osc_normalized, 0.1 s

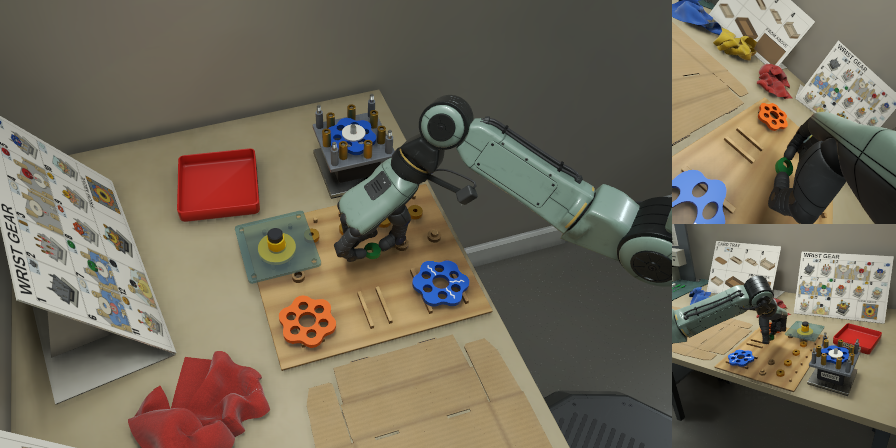R 584 112 880, 0 0 -100, 58 81 0, 11, tips 23 35 128, 23 77 130, 8 54 78, -14 51 69. Base. Camera 263 716 1786, 34 -53 -77, -85 -52 -2

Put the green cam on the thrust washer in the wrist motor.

[0.001, -0.001, 0.120, 0.000, -0.008, -0.012, 1.00, 0.000, 0.000, 0.000, 0.000, 0.000, 0.000, 0.000, 0.000, 0.000, 0.000, 0.000, 0.000, 0.000, 0.000, 0.000]
